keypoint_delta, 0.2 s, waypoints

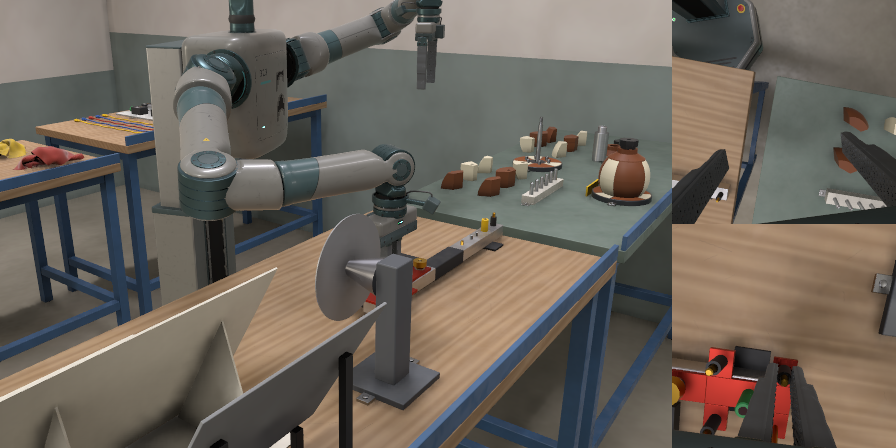R 100 584 1238, 0 100 -1, -60 -1 -80, 15. L 258 278 2001, 0 100 0, 31 0 95, 128. Base. Camera 648, 0 33 94, 100 1 0

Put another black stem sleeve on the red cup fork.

R500501500511500516487500484 L500500500 B500500500
